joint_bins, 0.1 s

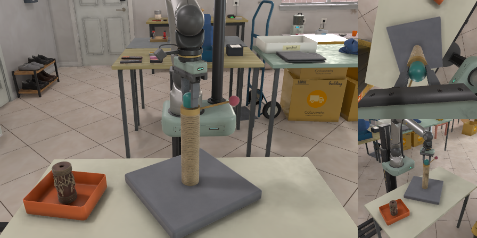R joints 33 11 38 101 -7 71 70, 490 0 320, 0 0 -100, -89 -46 0, 40. Torso joints 431. Base. Camera 1335 -32 641, -91 0 -41, 1 100 -2

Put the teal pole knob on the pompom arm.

122 127 121 128 130 128 169 69 128 128 128 128
